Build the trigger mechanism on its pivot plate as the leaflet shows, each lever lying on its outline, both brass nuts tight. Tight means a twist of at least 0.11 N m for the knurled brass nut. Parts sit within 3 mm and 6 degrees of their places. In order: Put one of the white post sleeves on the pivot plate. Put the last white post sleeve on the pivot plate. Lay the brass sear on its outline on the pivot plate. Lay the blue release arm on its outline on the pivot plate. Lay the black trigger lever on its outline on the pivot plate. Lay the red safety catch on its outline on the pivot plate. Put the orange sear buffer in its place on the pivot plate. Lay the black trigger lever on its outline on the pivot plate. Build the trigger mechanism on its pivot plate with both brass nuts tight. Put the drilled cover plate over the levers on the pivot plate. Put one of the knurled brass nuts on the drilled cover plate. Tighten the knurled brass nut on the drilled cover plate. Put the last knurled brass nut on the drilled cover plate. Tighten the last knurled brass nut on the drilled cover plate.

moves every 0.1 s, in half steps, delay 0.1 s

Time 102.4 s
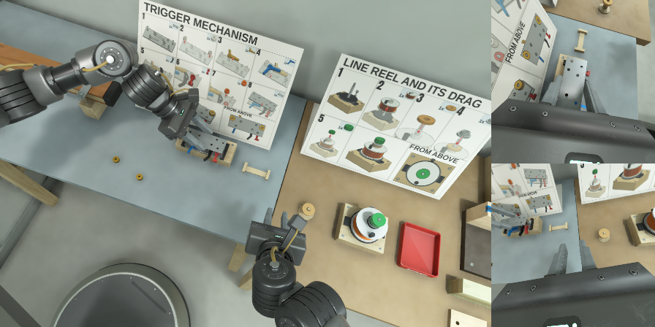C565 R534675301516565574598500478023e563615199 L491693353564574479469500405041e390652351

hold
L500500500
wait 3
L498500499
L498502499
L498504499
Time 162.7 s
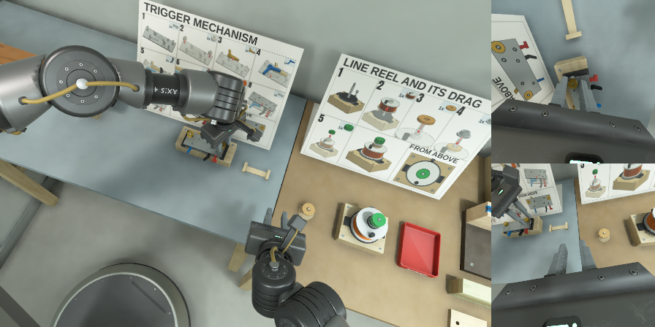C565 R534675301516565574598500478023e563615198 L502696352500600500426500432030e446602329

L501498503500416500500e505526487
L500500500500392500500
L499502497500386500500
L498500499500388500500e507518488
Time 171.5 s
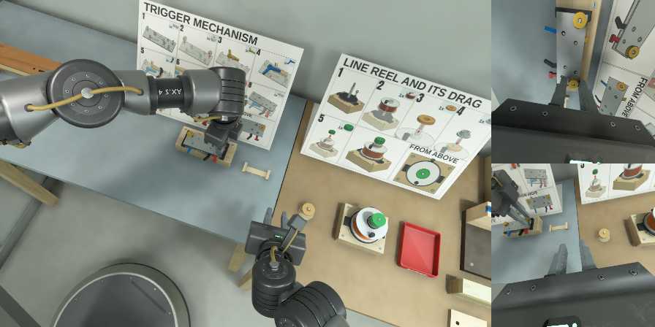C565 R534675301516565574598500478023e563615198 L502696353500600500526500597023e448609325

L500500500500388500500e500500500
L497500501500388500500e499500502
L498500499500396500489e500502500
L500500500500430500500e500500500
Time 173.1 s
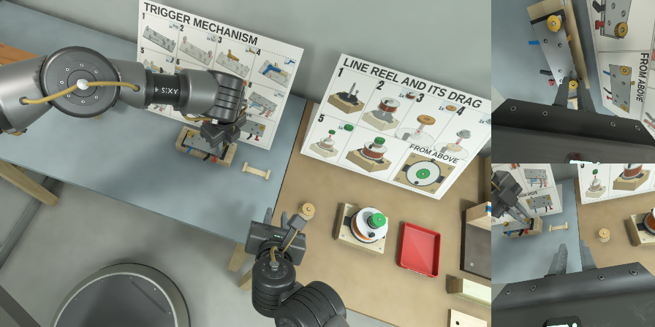C565 R534675301516565574598500478023e563615198 L502696353500600500590500544016e447603329

L498498499500612500500e500500500
L498498499500610500500e500500500
L498498499500612500500e500498500
L498498499500612500500e500498500
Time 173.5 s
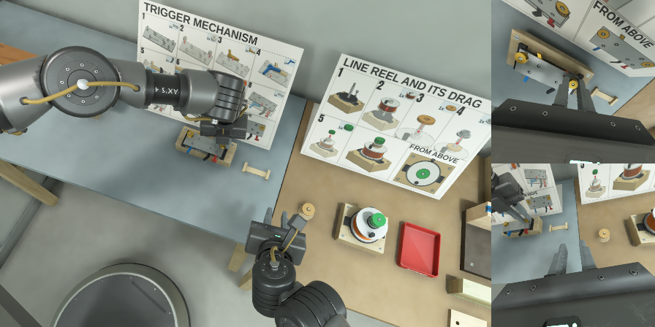C565 R534675301516565574598500478023e563615198 L502696353500600500597500477016e447603329

L498498499498612499500e500502500
L498500499498612499500e498504499
L498500499500612500500e500498500
L498500499501612498500e498500506
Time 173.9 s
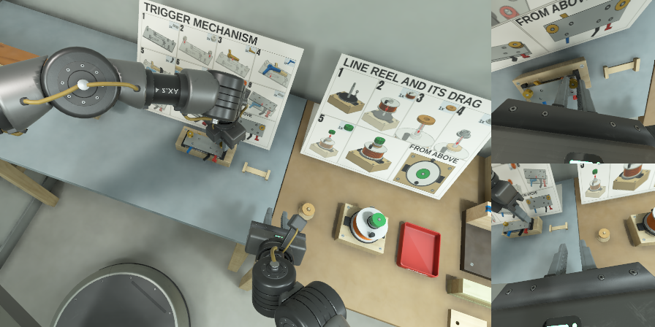C565 R534675301516565574598500478023e563615198 L502696353500600500544500410016e447603329

L497498501500612500500e499498502
L497498501500614500500e500500500
L497498501500612500500e500498500
L498498499500612500500e500498500
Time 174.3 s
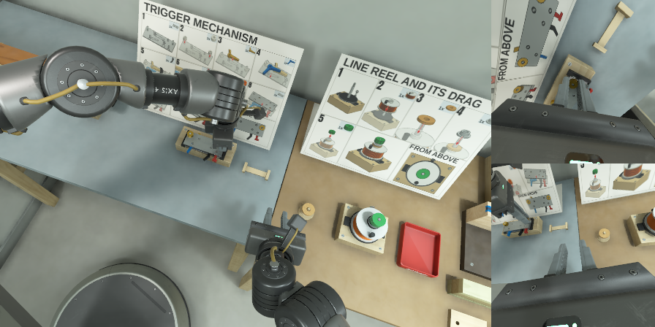C565 R534675301516565574598500478023e563615198 L502696353500600500477500403016e446603329

L498498499500606500515e500500500
L498498499500570500507
L497498501500524500500
L500500500500462500500
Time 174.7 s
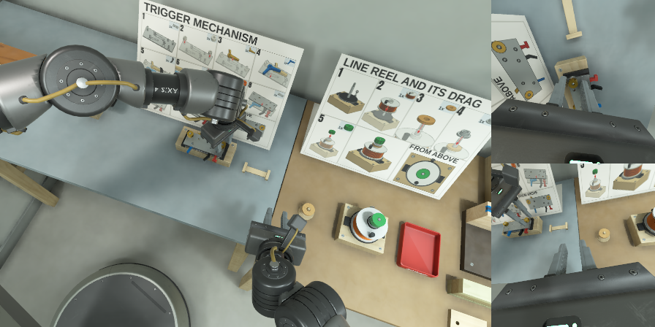C565 R534675301516565574598500478023e563615198 L502696353500600500426500432029e446603329

L500500500500416500500
L500500500500392500500
L500500500500388500500
L498500499500386500500e509520484
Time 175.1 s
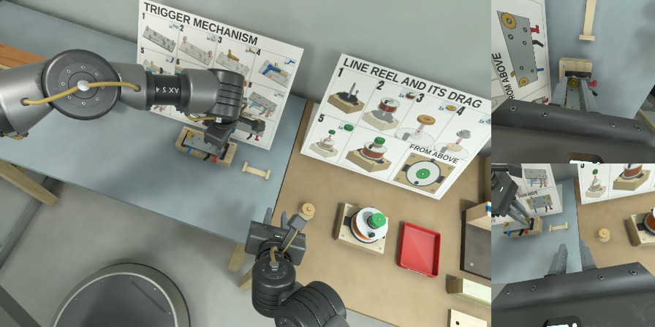C565 R534675301516565574598500478023e563615198 L502696353500600500475501403023e447607327

L499500497497390501500e505510487
L500500500500388500500e502502496
L500500500500388500500e498502499
L498500499500388500500e499502502
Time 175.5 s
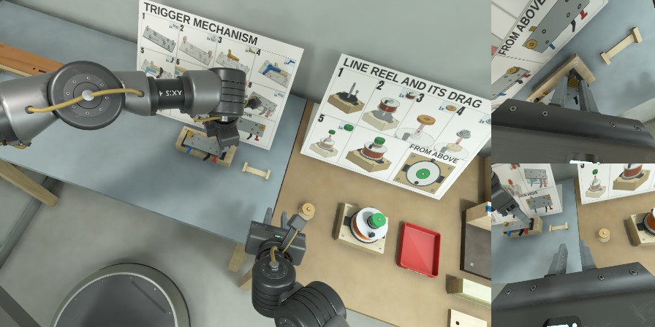C565 R534675301516565574598500478023e563615198 L502696353500600500550500414023e448609325

L497500501499388502500e501500498
L500500500499388502500e501496498
L500500500500388500500e502500501
L500498500500388500500e500500500
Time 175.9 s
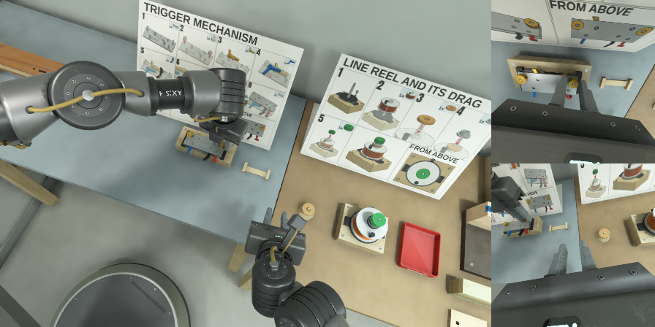C565 R534675301516565575598500478023e563615198 L502696353500600500599500484023e448608325

L497500501500392500500e498500504
L499500502500416500500e498498504
L500500500500444500500
L500500500500460500500e500500500
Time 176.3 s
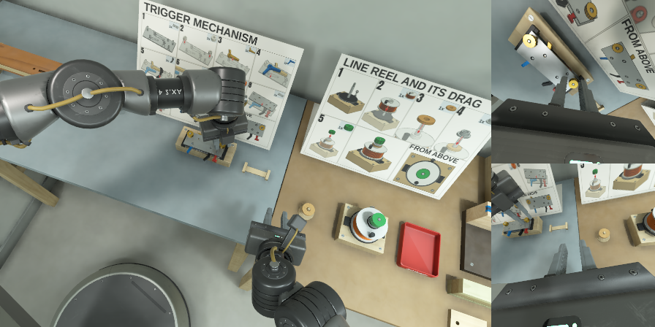C565 R534675301516565574598500478023e563615198 L502696353500600500592500539023e448609325

L499500497500464500500e499500502
L498498499500464500500e499500502
L500500500500458500500e501500498
L499500502499434502500e500500494
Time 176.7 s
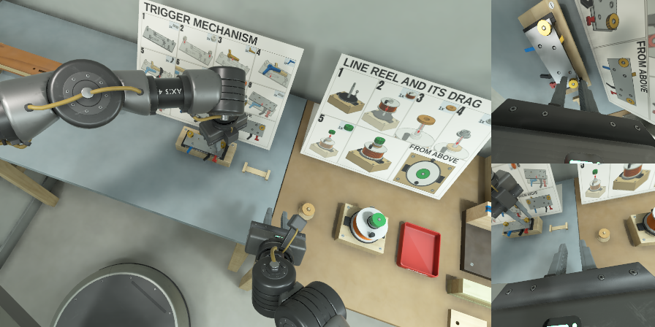C565 R534675301516565574598500478023e563615198 L502696353500600500579500562023e448609325

L500500500499408502500e501496498
L500498500500392500500e499500502
L500500500500388500500e497500501
L498500499500388500500e500500500
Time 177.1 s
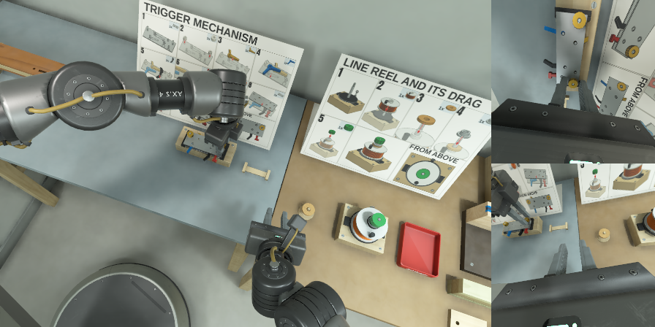C565 R534675300516565575598500478023e563615198 L502696353500600500525500597023e448609325

L498500499500388500500e498502499
L500500500500388500500e501502498
L499500502500396500489e500502500
L500498500500430500500e498500499
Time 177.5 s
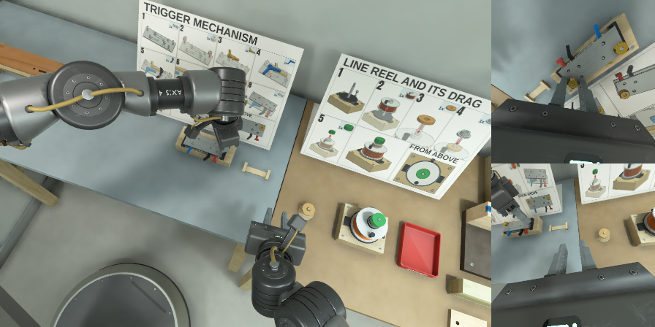C565 R534675301516565574598500478023e563615198 L502696353500600500450500587023e448609325

hold
L500500500500494500500e498496504
hold
hold
